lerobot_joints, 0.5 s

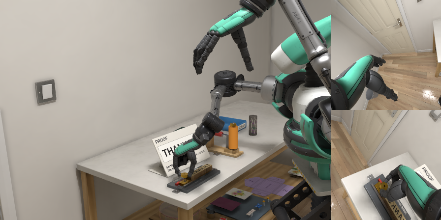R joints 102 38 -106 119 49 -81 99, 480 -73 55, 1 -1 -100, 98 -18 1, 12, tips 15 28 125, 16 65 125, 7 45 63, -10 42 56, -22 42 51. L joints 145 66 -75 91 95 -115 26, 379 356 510, 1 0 -100, -100 0 -1, 96, tips 15 12 123, 21 -106 124, 4 -106 125, -13 -107 122, -28 -104 102. Torso joints 245. Base. Camera 479 1275 652, 4 -97 -25, -100 -3 -4
{"right_j1.pos": 102.2, "right_j2.pos": 37.8, "right_j3.pos": -106.1, "right_j4.pos": 119.1, "right_j5.pos": 48.9, "right_j6.pos": -80.7, "right_j7.pos": 99.3, "right_grip.pos": 12, "right_thumb_x.pos": 15.1, "right_thumb_y.pos": 28.1, "right_thumb_z.pos": 124.6, "right_index_x.pos": 15.8, "right_index_y.pos": 64.6, "right_index_z.pos": 125.5, "right_middle_x.pos": 6.8, "right_middle_y.pos": 45.0, "right_middle_z.pos": 62.7, "right_ring_x.pos": -9.7, "right_ring_y.pos": 42.5, "right_ring_z.pos": 55.9, "right_little_x.pos": -22.0, "right_little_y.pos": 42.1, "right_little_z.pos": 50.6, "left_j1.pos": 144.9, "left_j2.pos": 66.3, "left_j3.pos": -74.5, "left_j4.pos": 91.1, "left_j5.pos": 95.1, "left_j6.pos": -114.8, "left_j7.pos": 26.4, "left_grip.pos": 100, "left_thumb_x.pos": 15.1, "left_thumb_y.pos": 12.0, "left_thumb_z.pos": 123.1, "left_index_x.pos": 21.1, "left_index_y.pos": -105.7, "left_index_z.pos": 124.2, "left_middle_x.pos": 4.0, "left_middle_y.pos": -106.2, "left_middle_z.pos": 125.3, "left_ring_x.pos": -12.5, "left_ring_y.pos": -106.9, "left_ring_z.pos": 121.5, "left_little_x.pos": -28.1, "left_little_y.pos": -104.4, "left_little_z.pos": 102.2, "t1.pos": 244.6, "forward.pos": 0.0, "left.pos": 0.0, "turn_left.pos": 0.0}

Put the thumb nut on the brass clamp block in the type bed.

{"right_j1.pos": 101.3, "right_j2.pos": 37.9, "right_j3.pos": -106.7, "right_j4.pos": 119.0, "right_j5.pos": 47.5, "right_j6.pos": -79.8, "right_j7.pos": 99.4, "right_grip.pos": 0, "right_thumb_x.pos": 17.4, "right_thumb_y.pos": 46.2, "right_thumb_z.pos": 119.5, "right_index_x.pos": 18.1, "right_index_y.pos": 47.3, "right_index_z.pos": 119.8, "right_middle_x.pos": 6.8, "right_middle_y.pos": 45.0, "right_middle_z.pos": 62.7, "right_ring_x.pos": -9.8, "right_ring_y.pos": 42.7, "right_ring_z.pos": 55.8, "right_little_x.pos": -21.4, "right_little_y.pos": 41.3, "right_little_z.pos": 51.3, "left_j1.pos": 144.9, "left_j2.pos": 66.3, "left_j3.pos": -74.5, "left_j4.pos": 91.1, "left_j5.pos": 95.1, "left_j6.pos": -114.9, "left_j7.pos": 26.4, "left_grip.pos": 100, "left_thumb_x.pos": 15.1, "left_thumb_y.pos": 12.0, "left_thumb_z.pos": 123.1, "left_index_x.pos": 21.1, "left_index_y.pos": -105.7, "left_index_z.pos": 124.2, "left_middle_x.pos": 4.0, "left_middle_y.pos": -106.2, "left_middle_z.pos": 125.3, "left_ring_x.pos": -12.5, "left_ring_y.pos": -106.9, "left_ring_z.pos": 121.5, "left_little_x.pos": -28.1, "left_little_y.pos": -104.4, "left_little_z.pos": 102.2, "t1.pos": 244.6, "forward.pos": 0.0, "left.pos": 0.0, "turn_left.pos": 0.0}
